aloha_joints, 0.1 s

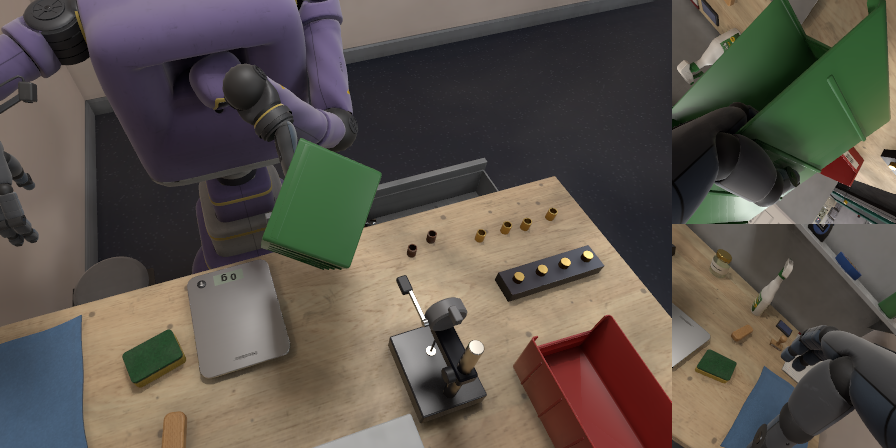R joints 83 57 -45 115 69 -102 46, 481 -306 323, 0 -1 -100, 100 0 0, 83, tips 17 -11 104, 26 92 107, 7 92 107. L joints 56 -2 -39 107 -27 -116 -58, 534 153 284, 41 87 -27, -76 49 43, 0, tips 16 -32 105, 26 -45 105, 7 -45 105. Torso joints 397. Camera 1024 0 848, -57 18 -80, 31 95 -1
[0.975, -0.040, -0.674, 1.869, -0.477, -2.023, -1.018, 0.00, 0.016, -0.032, 0.105, 0.026, -0.045, 0.105, 0.007, -0.045, 0.105, 1.446, 0.996, -0.787, 2.007, 1.197, -1.776, 0.794, 1.00, 0.017, -0.011, 0.104, 0.026, 0.092, 0.107, 0.007, 0.092, 0.107, 0.397]

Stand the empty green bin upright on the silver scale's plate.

[0.969, -0.136, -0.623, 1.779, -0.525, -2.014, -0.916, 0.00, 0.017, -0.054, 0.094, 0.026, -0.028, 0.095, 0.007, -0.036, 0.101, 1.443, 0.998, -0.788, 2.009, 1.196, -1.773, 0.795, 1.00, 0.017, -0.011, 0.104, 0.026, 0.092, 0.107, 0.007, 0.092, 0.107, 0.398]
